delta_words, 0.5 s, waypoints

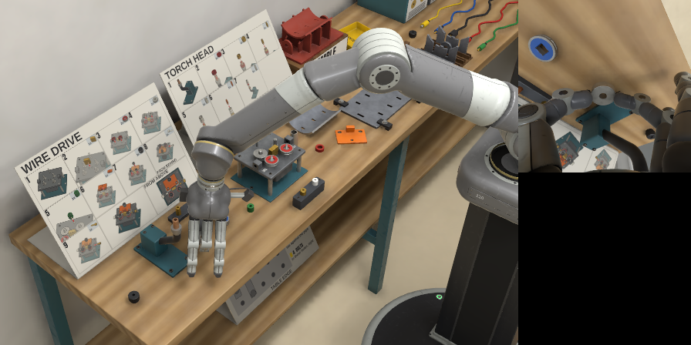R -129 1311 1204, -14 99 -2, 10 0 -100, 28, tips 0 -29 158, 30 105 171, 0 23 161, -30 106 171. Base. Camera 2221, 0 68 74, 100 0 0

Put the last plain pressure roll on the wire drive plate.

R right 1 up 107 tipaway 0 close 15t500508496i500493504m500487494r500488506 B500500500
